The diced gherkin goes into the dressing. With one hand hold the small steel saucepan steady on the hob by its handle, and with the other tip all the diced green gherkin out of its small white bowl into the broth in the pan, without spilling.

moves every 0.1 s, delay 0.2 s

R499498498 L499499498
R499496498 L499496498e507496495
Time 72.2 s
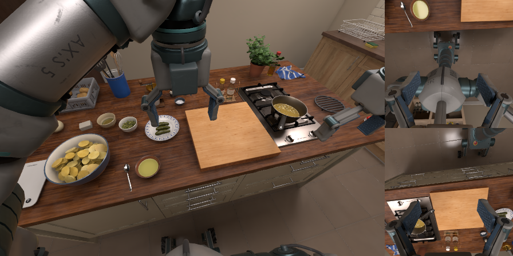C549 R581568299500600500401500485096e607552234 L495554297500600499599500514096e446540249

R499489497e502493501 L499490497e510489490
R499481497501500500500e503485501 L499481496501500500500e508483492
R499475497e501480502 L499475496e507480497
R499472498e499477503 L498472498e509481501
R499476499e500479503 L498476500e507482502
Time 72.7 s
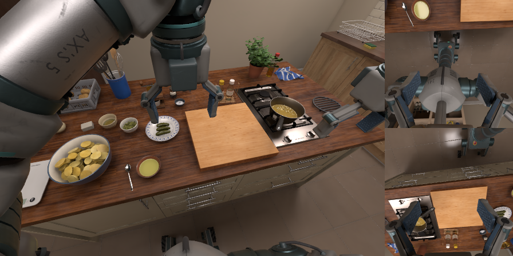C549 R581567301500600500401500485096e607552237 L495553299500600500599500514096e448540248

R498479500e501481503 L499480500e505481501
R498480500e502481502 L499480500e504481500
R499479499e502480502 L498479499e504480500
R499479498e502480502 L498480499e504480500
R499483499e503482501 L499484499e502480499
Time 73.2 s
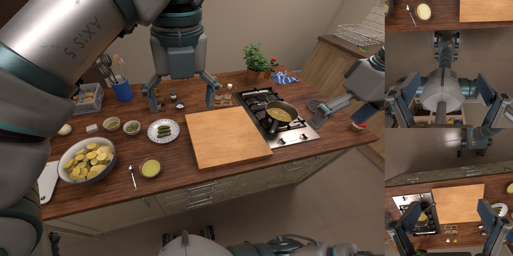C549 R580566306500600500401500485096e606552242 L494552304500600500599500514096e450540252

R498491500e503488501 L499491499e500485499
L498497499e501495500
Le503501502
hold
hold
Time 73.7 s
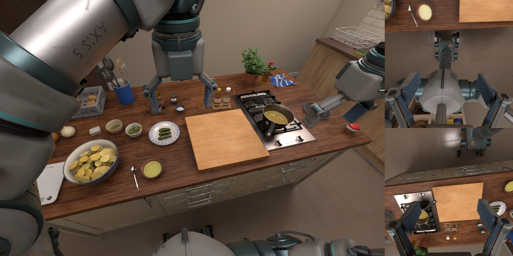C549 R580568308500600500401500485096e607552243 L494554306500600500599500514096e449540253

hold
B502504501
R499498498 B507514505
B514528509
R490497501499500499500 B520539513
B524547515
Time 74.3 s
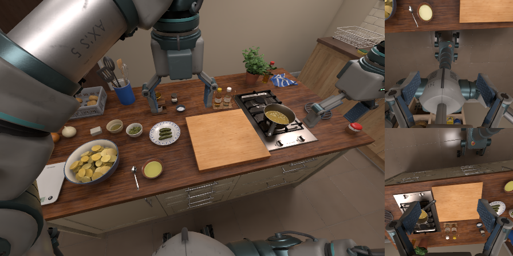C549 R578568308499600501401499485096e600552245 L492554306499600500599501514096e442539253

B526551517
B525549516
B521541514
B516530511
B510517507
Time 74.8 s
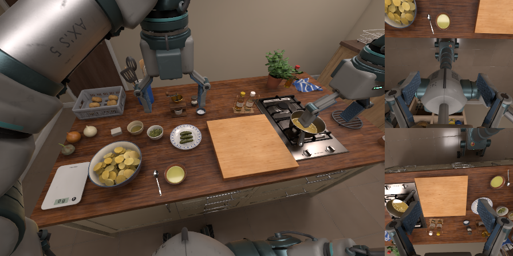C549 R578567308501600499401501485096e605551244 L491554306501600500599499514096e446539251

hold
hold
hold
hold
hold
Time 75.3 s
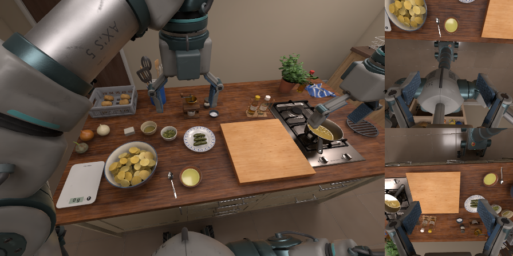C549 R583568308500600500401500486096e612553244 L497554306500600500599500514096e455540254

hold
hold
hold
hold
hold
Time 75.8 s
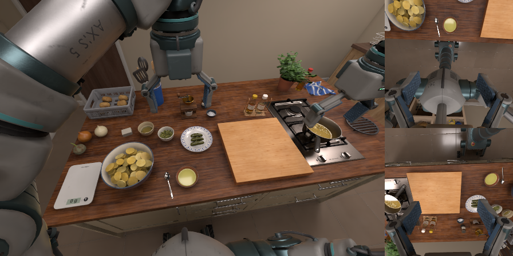C549 R579568308500600500401500485096e606552243 L493554306500600500599500514096e448539252

R503500499 L503499499 B500500500
R503499500501501501500
R503499500502504501500
R506499499504507502500
R511499500506510504500e514511495
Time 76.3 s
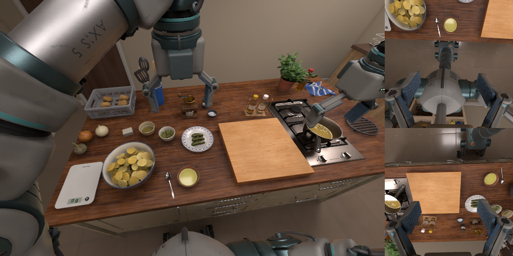C549 R580568308499600501401499487096e607553243 L494554306500600500599500514096e449540252

R515500501507513505500e518516495
R519502503508515507500e521519494
R522503505509518509500e523523493
R523504507510521511500e525527493
R524505509511523513500e527532494
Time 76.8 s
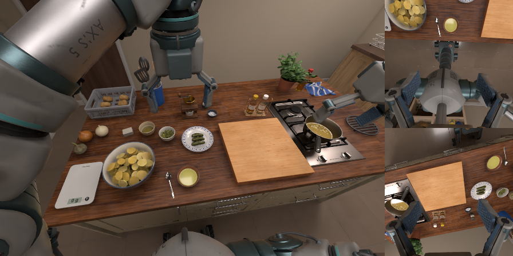C549 R589569310490599514401489510096e617562239 L493554306500600500599500514096e449540252

R524505511511524516500e527537496
R523507514511525519500e527541500
R520507519510526522500e526545505
R516506523510525524500e524547511
R511505526509524527500e520548516
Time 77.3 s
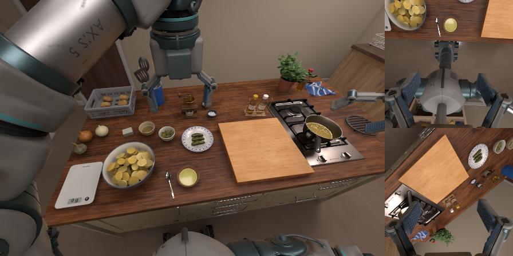C549 R603573318474587542424455547096e632583238 L493554306500600500599500514096e449540253

R505501530508523530500e516549523
R497497533507520532500e512550531
R488491535506517534500e507548539
R478484536504514536500e500543547
R468479537503510536500e492536552
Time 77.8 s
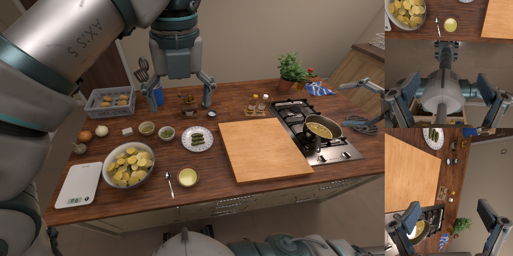C549 R606575335456558568485420558096e639609252 L493554306500600500599500514096e448539252

R459477538500505534500e486529558 Le503500502
R449481540496500530500e479520563
R437495543491495523500
R425515547486492514500
R415535547482489505500e463506553
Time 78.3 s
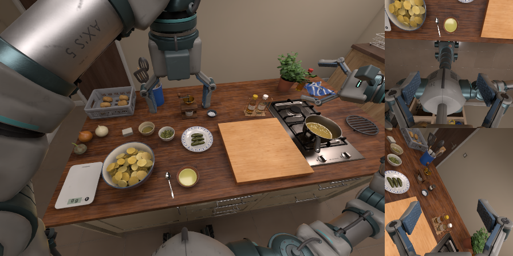C549 R584567357437526573540431560096e629622285 L493554306500600500599500514096e448539252

R410550541481487496500e460500548
R411559530482487489500e459498542
R413562519483488485500e456497538
R417561509485488483500e456492533
R424559501487489481500e454490529
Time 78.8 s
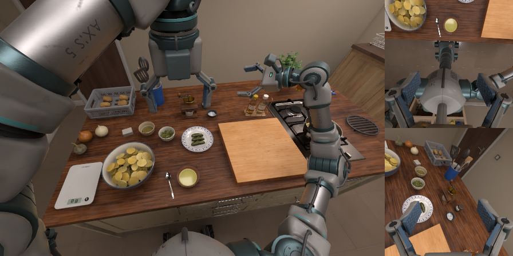C549 R537591378426549546524455586096e606621311 L493554305500600500599500514096e448539251

R432557495490491479500e453491525
R440553490492492479500e456488520
R450550488494493479500e457488516
R460545488496494479500e458487512
R467540488497495480500e460486509
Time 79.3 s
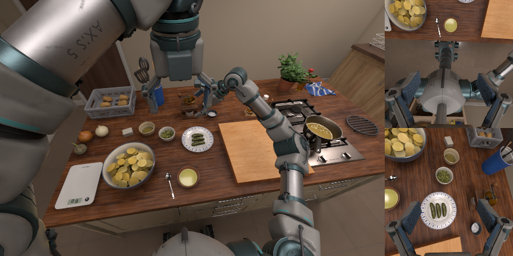C549 R498622377444580520493472596096e582615324 L494554305500600500599500514096e449539251

R474535489499496481500e464490506
R480528490501496483500e468491504
R485524491501497484500e470490502
R489520493502498486500e473491501
R492515495502499488500e477493500
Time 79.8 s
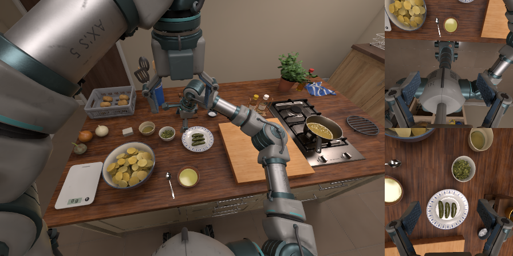C549 R483643372475596513475480595096e563608327 L494554305500600500599500514096e450540251

R494510496502499491500e481494500
R496507497502499493500e487496499
R498504497501499495500e488498500
R499501498501500497500e493500500
Re497500500
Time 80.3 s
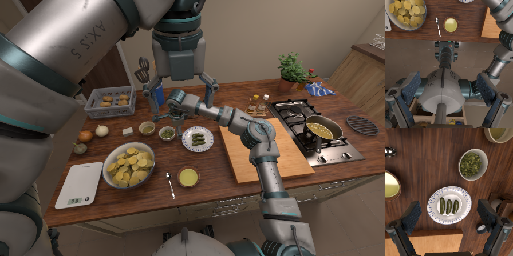C549 R480650370493598516469483594096e555605327 L494554305500600500599500514096e450540251

R500499498500500500500
hold
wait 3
R499498498
R499497498
hold
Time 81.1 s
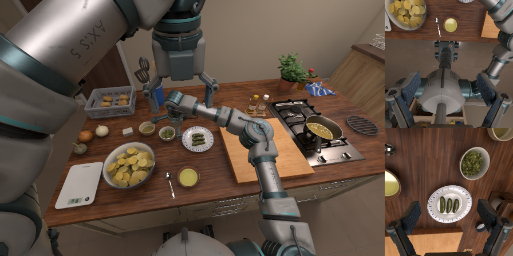C549 R479651370495599516469483594096e554605327 L494554305500600500599500514096e450539251

hold
R499499499500500500460
R497502500500500500460
R493505502500500500460
R487511507500500500460
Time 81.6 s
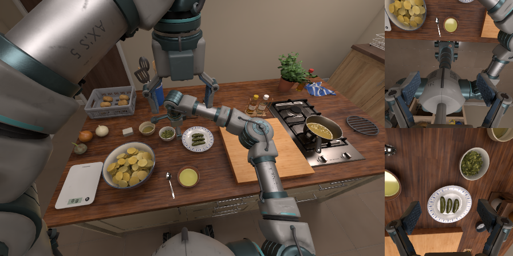C549 R479651370495599516469483594086e553605327 L494554305500600500599500514096e450539251

R482517510500500500469
R481523510
R481526510
R485525508
R490522505
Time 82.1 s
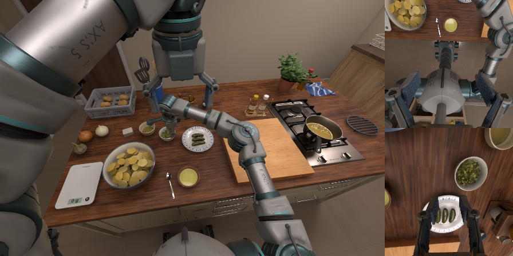C549 R470662376495599515469484594038e542611326 L494554305500600500599500514096e450539251

R494516502
R497509501
R499503500
hold
hold
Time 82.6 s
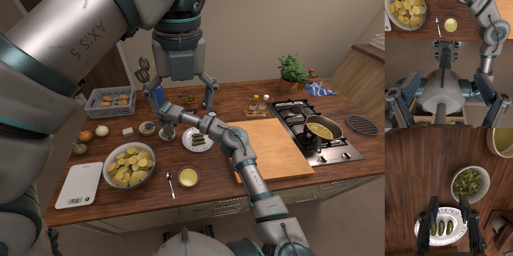C549 R467670378495599516469483594038e538615326 L494554305500600500599500514096e450539251

hold
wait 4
R500504500
R498511502
R497520504501500500500
R496525505
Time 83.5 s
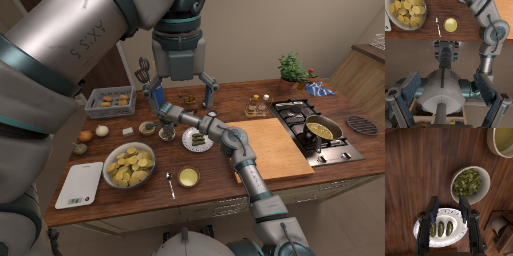C549 R466673379495599516469483594038e537617326 L494554305500600500599500514096e450539251

R496525504
R498521503
R499514501
R500506500
R501501499
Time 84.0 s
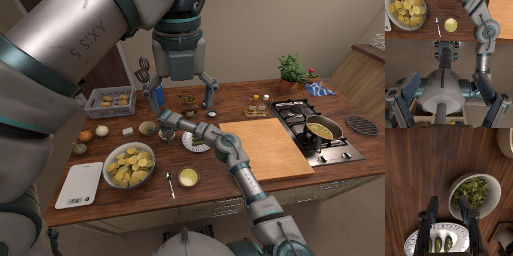C549 R465686381495598517469483593038e533624325 L494554305500600500599500514096e450539251

hold
hold
R500498499
hold
R500498498500500501462
hold
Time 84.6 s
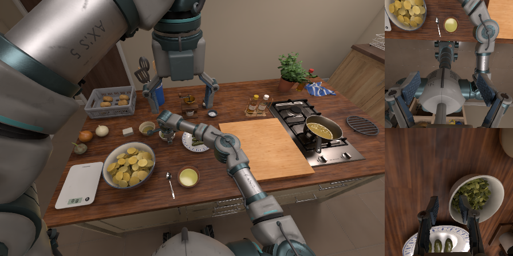C549 R465686381495598517469482593038e533624325 L494554305500600500599500514096e450539251

hold
hold
hold
hold
hold
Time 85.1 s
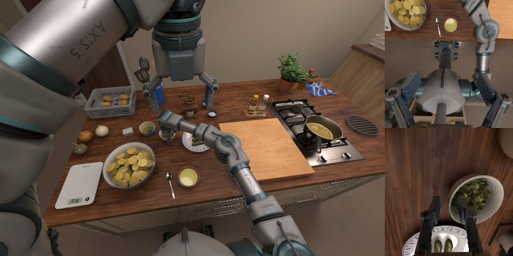C549 R465686381494598517469482593015e533624325 L494554305500600500599500514096e450539251

hold
hold
hold
R500495499 L500499499500500500468
R501490499500502499500
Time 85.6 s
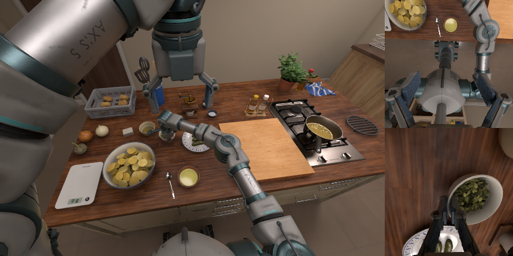C549 R465686381494598517469482593004e533624325 L494554305500600500599500514096e450539251

R501481498501503500500
R502474498501504500500
R507466497500507500500
R512462496500511500500 L501499498
R517460496500514500500 L501504499500501500500
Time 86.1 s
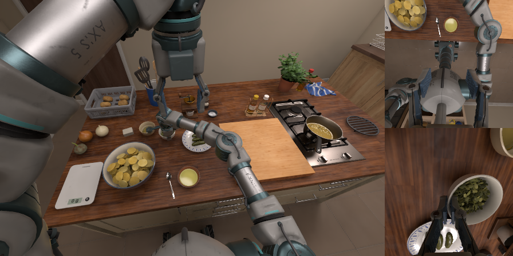C549 R466678381495598517474482595004e535618325 L494554305500600500599500514064e450539251

R521461495500516500500 L502510501500503500500e493502507
R526463494500518500500 L502518505500506500500e486504513
R529467494500518500500 L503527508500508500500e480506519
R534473493499518500500 L504535510500510500500e477509524
R538479492499518500500 L505539512500512500500
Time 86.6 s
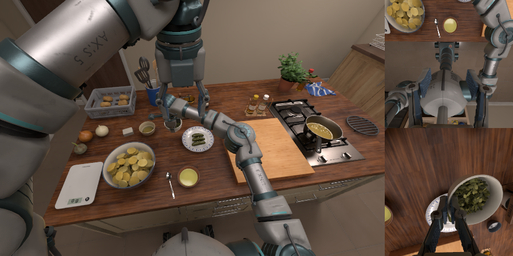C549 R477657379500598518503482598004e546607327 L495561307500600500600500507064e444540256

R542483492500519500500 L505541512500512500500
R544485491500519499500 L505541511501512499500
R544486491499518499500 L504540511501512499500e492509517
R543486491499518500500 L503540512500512500500e496510518
R544486491500518500500 L503540512500512500500e497511520
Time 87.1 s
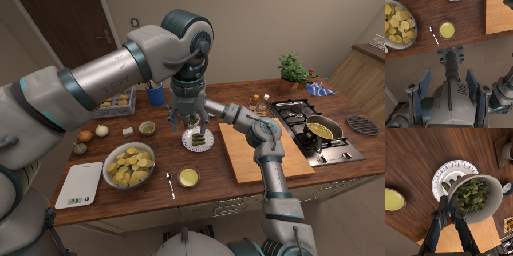C549 R498647375507598517537482591004e565602325 L497584315500600500599500485064e436545265

R544486491500518499500 L504541512500512500500e497512521
R543487491499519499500 L503541512501512500500e499514522
R543487491499519499500 L503540512501512499500e500516522
R543486491500518500500 L503540512500512499500e501517522
R542486491500518500500e528491486 L503540512500513500500e503517523
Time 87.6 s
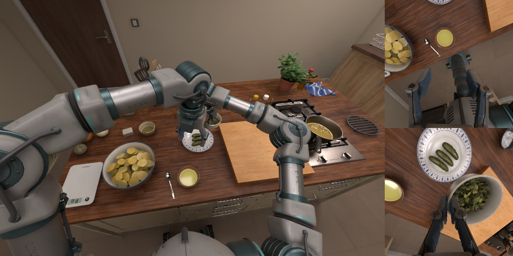C549 R522641371512599513566483573004e584599320 L499607322500600500593500462064e435552276

R538488491500517499500e523486485 L503540512501512500500e503518522
R532489492500514499500e518491488 L502540511501511500500e503520522
R522491495500510499500e512498493 L501536510500511500500e502522522
R512494497500506500500e506500496 L501530509500510499500e499525523
R505497497 L501521506501506499500e498520517
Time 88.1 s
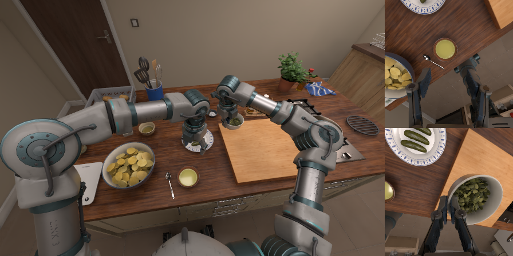C549 R543635367515598509585483550004e596595313 L501631330499600500582500442064e436561287

R500497498500501499500 L500512502501503500500
R499497498 L499503499501502500500
L499499498
hold
hold
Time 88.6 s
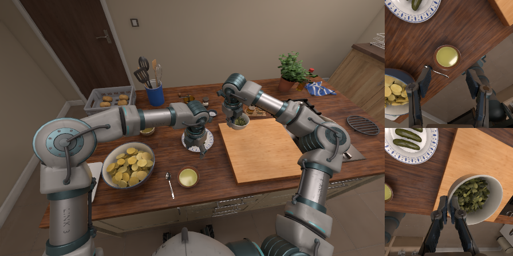C549 R545634367515598508587483547004e597594312 L502639333500600500576500435064e435566291

hold
hold
R498497498 L498498498
L498497497
hold
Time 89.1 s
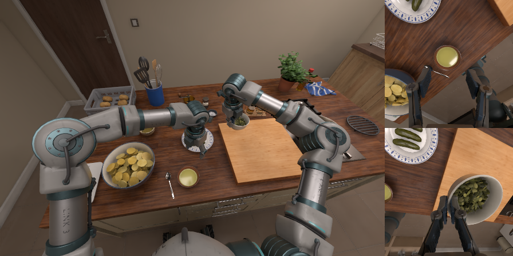C549 R545634367515598508587483547004e597594312 L502639333500600500576500435064e435566291

R498498498
hold
hold
B500499500
B500495500
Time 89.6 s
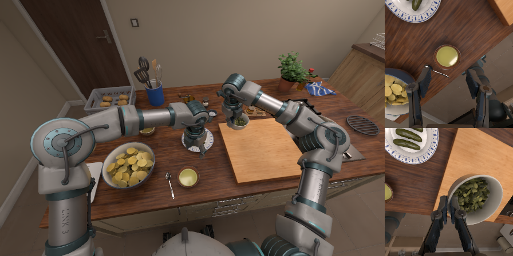C549 R545634367515598508587483547004e597594312 L502639332500600500576500435064e435566291

B500489500
B499482500
B499474500
B499467501
B499461501
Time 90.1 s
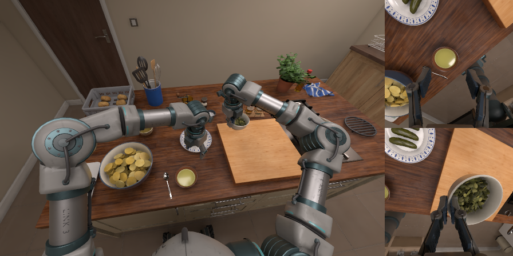C549 R546634367516598508587482547004e601594312 L504639333501600500576500435064e439566292

L505499500 B499456500
B499452500
B499447500
B499442501
B498438501
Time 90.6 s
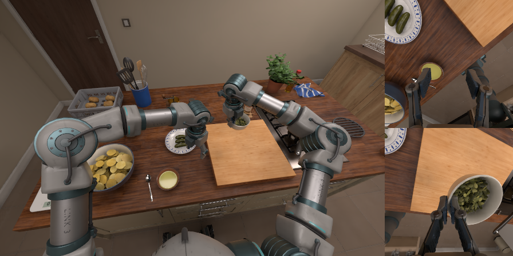C549 R546634367516598508587483547004e600595312 L503639333500600500576500435064e438566292

B498436500
B498433500
B498430501
B498429501
B498429500
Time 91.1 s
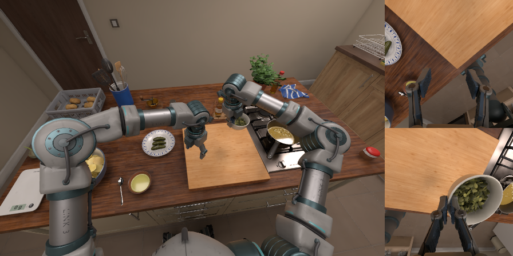C549 R545634367516598508587482547004e599594312 L503639333500600500576500435064e437566291

B498430500
B499431501
B499432501
B498434500
B498438500
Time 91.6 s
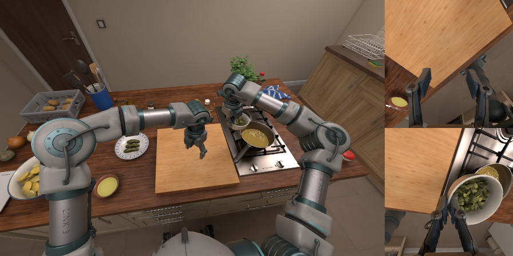C549 R545634367515599508587483547004e597594312 L502639333500600500576500435064e435566291

B498442500
B499446501
B499450501
B499456500
B499461500
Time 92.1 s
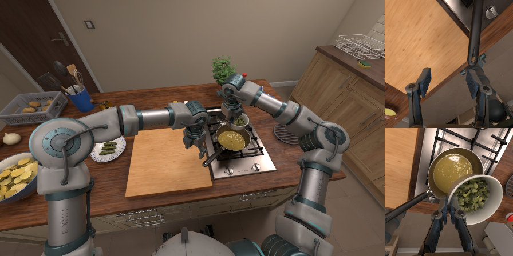C549 R544634367515599508587483547004e595594312 L501639332500600500576500435064e433566291

B499467500
B499474500
B499481500
B500488500
B500495500
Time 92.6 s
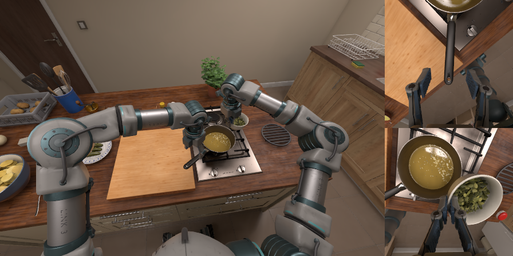C549 R543634366515599508587483547004e594594312 L500639332500600500576500435064e431566291

hold
hold
hold
hold
hold
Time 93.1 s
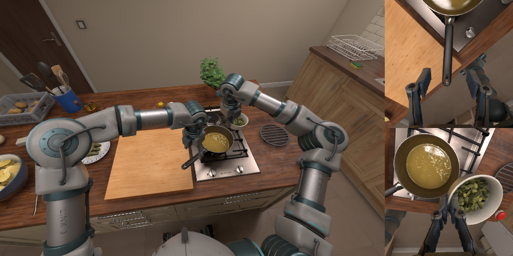C549 R544634367516598508587482547004e596594312 L501639332500600500576500435064e434566291

hold
hold
hold
hold
R496498498500500501500 L498504499
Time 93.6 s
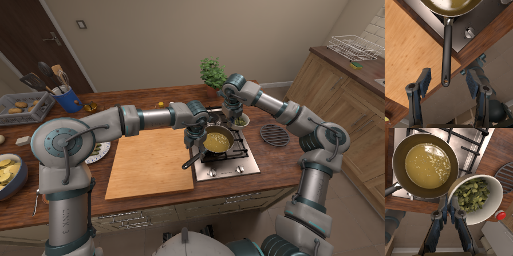C549 R545634367515599508587483547004e597594312 L502639332500600500576500435064e435566291

R492499497500500504500 L497511499
R487501497499500508500 L497521500500501500500
R483502496498500511500 L497529501
R479504496498500514500 L497533500500501500500e504514511
R476505496498500516500 L498531499e504513509
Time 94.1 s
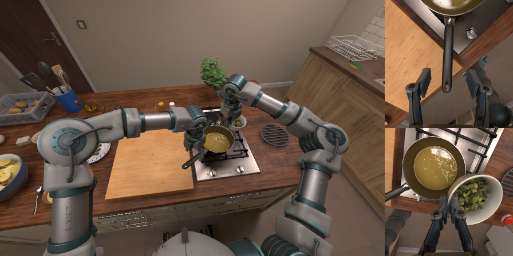C549 R540635366504600506588494547004e598596312 L501648333500600500575500434064e435570294

R475504495498500517500 L498525498e503513509
R475503494498501516500 L499519498e500515510
R477503495498501515500 L499511498e498514509
R480502496499500513500 L499506498e498512507
R486501497499500509500 L499502499
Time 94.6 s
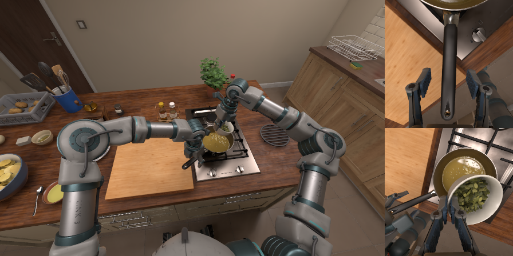C549 R527639364474597502586522546004e601603312 L501662333500600500575500434064e435577299

R492500497500500505500
R496498498500500503500
R498498498
hold
hold
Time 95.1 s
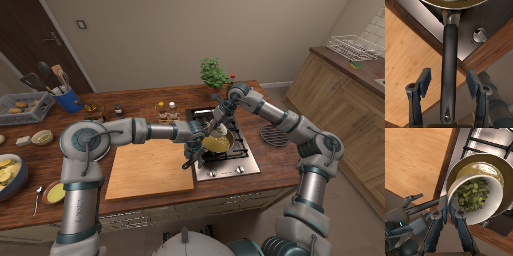C549 R523640364464593501583531545004e602606312 L501663333500600500575500434064e435578299

hold
hold
hold
L499499498500501500460
L499499498500501500460
L499498499500500500460
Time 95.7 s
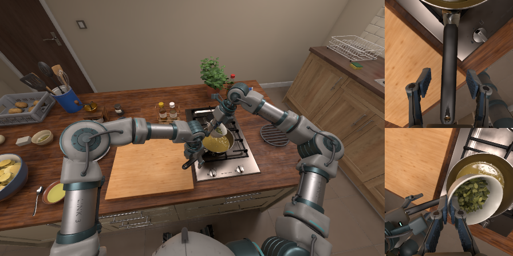C549 R523640364464593501583531545004e602606312 L501662333500600500575500434064e435578299

L499498499500500499460
L499498498500500499470
L499499498
L499499498500500500500
hold
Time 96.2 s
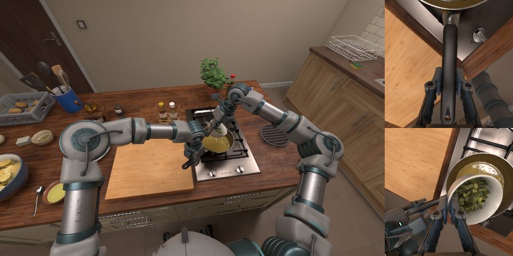C549 R523640364464593501583531545004e602606312 L501662333500600500575500434021e434578299

hold
R498498498500500502500
R497498498500500504500
R495498498499500508500
R493497498498500512500
R492498498498500515500
R492498497498500517500
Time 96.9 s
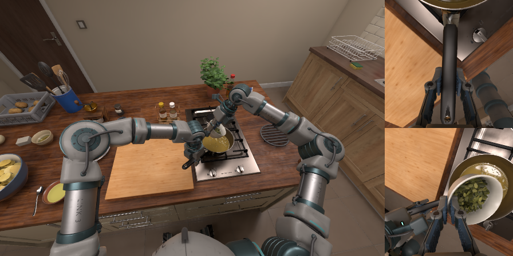C549 R521640364456590500580540545004e604609311 L501662333500600500575500434021e434578299

R494497497498500517500
R497496498498500518500
R499496498498500518500
R500497498498500517500
R501496499498500516500
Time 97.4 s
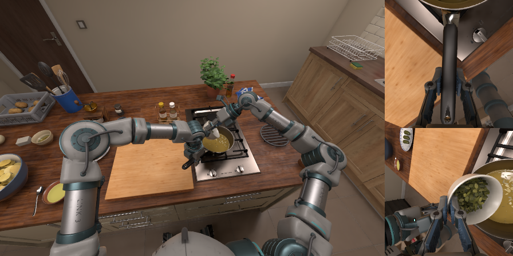C549 R519640363429571497563565543004e611619307 L501662333500600500575500434021e434578299

R503496499498500515500
R504496499498500514500
R505496499498499513500
R505496499498499512500
R505496499498500512500
